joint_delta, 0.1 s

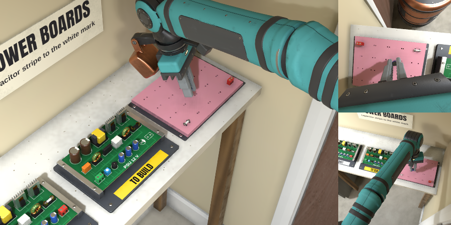R joints 5 17 91 -10 88 -30, 749 -99 38, -30 -16 -94, -46 89 -1, 11. Camera 173 539 873, 48 -48 -73, -68 -73 3

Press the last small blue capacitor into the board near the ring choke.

R496500496608535804489
